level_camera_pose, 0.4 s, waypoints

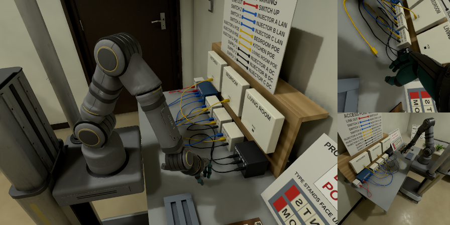R 82 623 468, 18 98 -12, 57 0 82, 22, tips 13 22 104, 20 57 105, 6 57 105. Base. Camera 1455, -4 58 82, 100 7 0
R520656367518598488557500582022t500500500i500500500m500500500 B500500500

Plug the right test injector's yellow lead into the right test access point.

R520656368518597487556500583022 B498582514
